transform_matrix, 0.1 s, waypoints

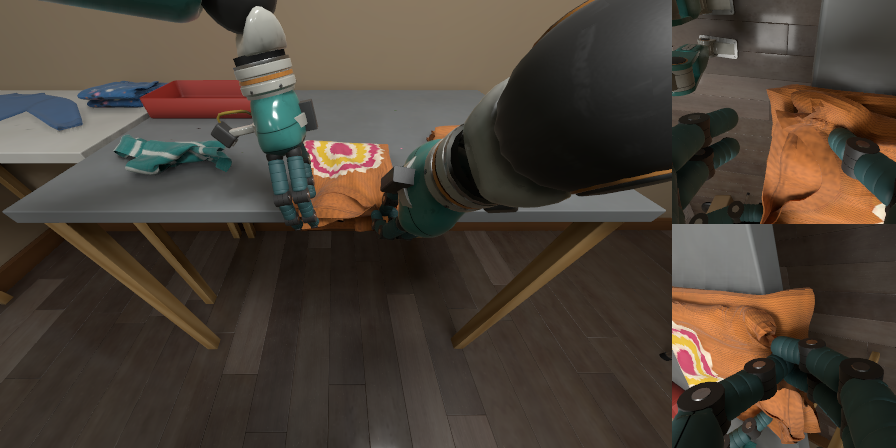R 428 -72 833, 60 16 -79, -80 11 -59, 0, tips 0 -2 144, 12 0 145, -12 6 148. L 450 43 830, -12 -19 -97, 99 -1 -12, 63, tips 0 40 146, 12 -40 147, -12 -39 147. Base. Head 0 45. Camera 189 0 1046, 71 0 -71, 0 -100 0
right matrix: 0.005 -0.800 0.599 0.428 -0.982 0.110 0.155 -0.072 -0.190 -0.589 -0.785 0.833; gripper: 0.000; thumb: 0.000 -0.002 0.144; index: 0.012 0.000 0.145; middle: -0.012 0.006 0.148
left matrix: -0.017 0.992 -0.121 0.450 0.981 -0.007 -0.192 0.043 -0.191 -0.122 -0.974 0.830; gripper: 0.063; thumb: 0.000 0.040 0.146; index: 0.012 -0.040 0.147; middle: -0.012 -0.039 0.147
base: 0.000 0.000 0.000
head: -0.001 0.786

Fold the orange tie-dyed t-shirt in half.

right matrix: 0.006 -0.795 0.606 0.427 -0.983 0.105 0.148 -0.073 -0.182 -0.597 -0.781 0.832; gripper: 0.096; thumb: 0.000 -0.059 0.146; index: 0.012 0.058 0.147; middle: -0.012 0.055 0.147
left matrix: -0.015 0.994 -0.108 0.450 0.982 -0.006 -0.191 0.043 -0.191 -0.109 -0.976 0.839; gripper: 0.114; thumb: 0.000 0.073 0.142; index: 0.012 -0.058 0.147; middle: -0.012 -0.058 0.147
head: -0.001 0.779
